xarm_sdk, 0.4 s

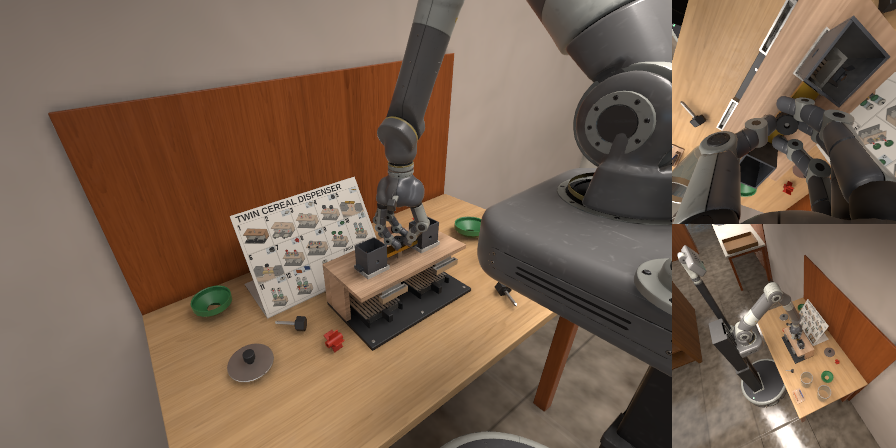R 486 -3 203, 0 0 -100, 84 54 0, 25, tips 0 -21 175, 30 -1 174, 0 27 178, -30 -6 174. Base. Camera -93 524 678, 76 -44 -48, -54 -84 -8
arm.set_servo_cartesian([486.5, -2.6, 203.2, -180.0, 0.3, 122.9])
arm.set_gripper_position(140)
arm.move_thumb(0.0, -21.0, 175.1)
arm.move_index(30.3, -0.9, 174.2)
arm.move_middle(0.0, 27.4, 178.4)
arm.move_ring(-30.3, -5.6, 173.8)
base.move(0.0, 0.0, 0.0)

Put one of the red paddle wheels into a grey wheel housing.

arm.set_servo_cartesian([487.2, 0.5, 203.1, -180.1, 0.1, 71.5])
arm.set_gripper_position(60)
arm.move_thumb(0.0, -5.3, 168.9)
arm.move_index(30.3, -0.7, 174.2)
arm.move_middle(0.0, 11.9, 174.2)
arm.move_ring(-30.3, -5.1, 173.8)
